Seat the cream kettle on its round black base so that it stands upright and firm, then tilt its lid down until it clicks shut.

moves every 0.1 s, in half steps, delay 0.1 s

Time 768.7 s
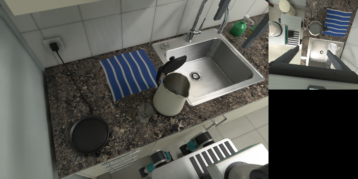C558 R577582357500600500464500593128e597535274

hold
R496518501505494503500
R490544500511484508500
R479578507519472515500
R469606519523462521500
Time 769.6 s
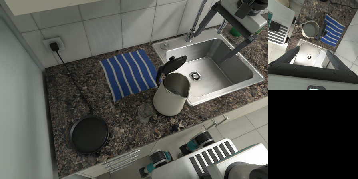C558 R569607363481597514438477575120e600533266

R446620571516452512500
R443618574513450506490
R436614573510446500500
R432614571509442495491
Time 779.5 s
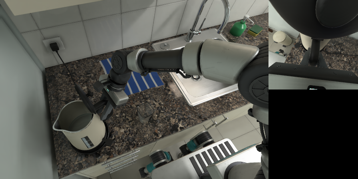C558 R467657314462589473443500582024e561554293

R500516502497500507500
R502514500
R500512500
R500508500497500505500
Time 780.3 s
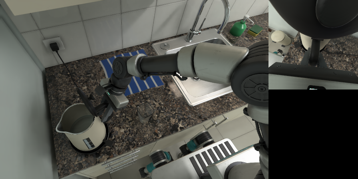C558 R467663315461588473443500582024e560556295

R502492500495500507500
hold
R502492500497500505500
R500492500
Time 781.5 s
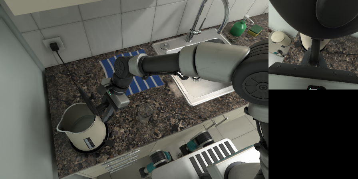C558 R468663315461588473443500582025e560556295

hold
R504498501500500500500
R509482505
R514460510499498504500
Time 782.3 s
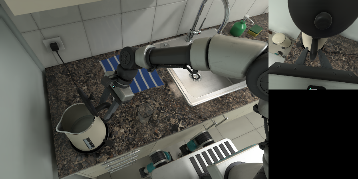C558 R470652317455584470442499582046e567552295

R502382502482500525500
R498394498483498523500
R486412490487498518500
R471430480488500514500
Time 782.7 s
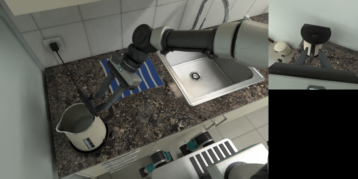C558 R471632318444573461443500582046e575548295

R453450469493500509500
R443468460
R436482455
R436492453
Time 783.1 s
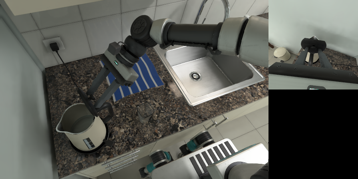C558 R464622313440567457442500582046e575548293

R439508457
R444522462
R453538469
R464546475
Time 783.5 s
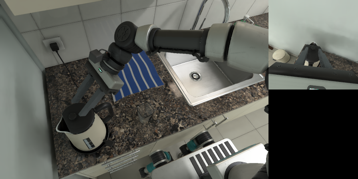C558 R454622305440567457442500582046e569549293

R475548484
R484542488
R491536493
R496532499
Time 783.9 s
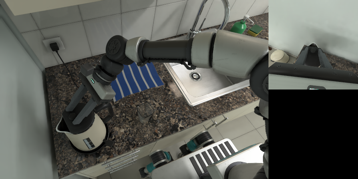C558 R448630302440567457442500581046e565552294

R500534498
R500538502
R503538504
R503538504
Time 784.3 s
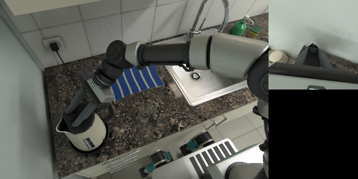C558 R448632301438565457442499582046e564553295

hold
hold
R509512507
R518484513503500493526
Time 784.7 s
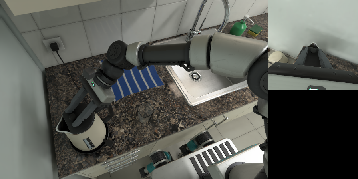C558 R448632301437564456442499582047e565554296

R536454527
R556426538502500498540
R577422553502500498531
R586440560
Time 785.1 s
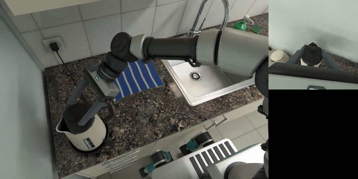C558 R453626305439566457442500582087e569550294

R577460553
R563476541
R536488525
hold
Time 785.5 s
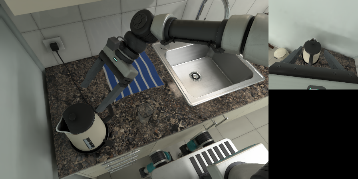C558 R466617314439567458443500582100e576546292

R505500503
hold
hold
R500500500
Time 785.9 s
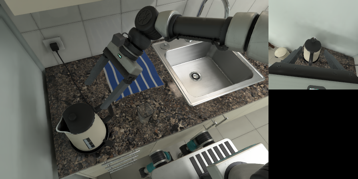C558 R468617316439567457442500582100e577546292

hold
hold
hold
hold
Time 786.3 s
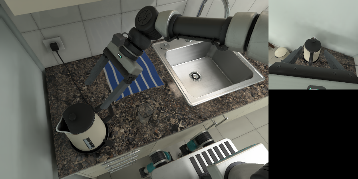C558 R468617316439567457442500582100e577546292

hold
hold
hold
hold
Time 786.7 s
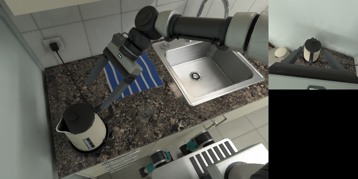C558 R468617316439567457442500582100e577546292

done
